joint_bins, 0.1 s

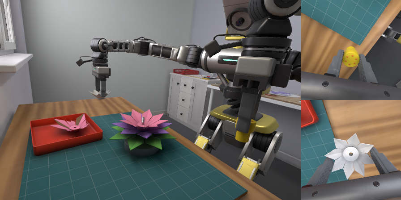R joints 107 65 -109 84 -82 87 -156, 470 -415 870, 0 0 -100, -12 -99 0, 80. L joints 134 41 -130 103 -60 76 148, 433 209 942, 0 0 -100, -98 -19 0, 32. Torso joints 301. Base. Camera 768 326 1057, -61 -75 -26, -79 61 7

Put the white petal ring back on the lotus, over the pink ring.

130 127 130 126 129 132 128 182 128 128 128 128 128 128 128 3 128 128 128 128
